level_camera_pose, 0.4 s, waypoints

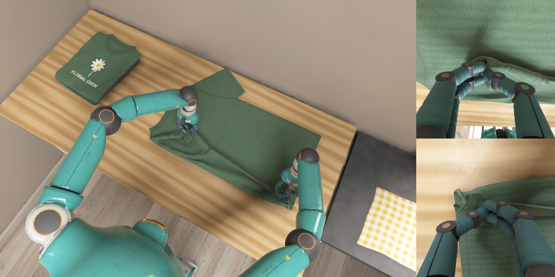R 303 1125 232, -16 93 -32, -88 1 48, 0, tips 0 -5 142, 12 5 145, -12 7 145. L -84 1114 507, -7 99 -12, 88 0 -48, 0, tips 0 4 141, 12 -7 145, -12 -7 145. Base. Camera 1958, 0 92 39, 100 0 0
R576781308484593468412501548000t500500500i500500500m500500500 L479778377493599488588500452000t500500500i500500500m500500500 B500500500

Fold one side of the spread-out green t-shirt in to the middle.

R576782309483593467412501548000t500518490i500485492m500483492 L480781379493599488588500452000t500483490i500515493m500515493
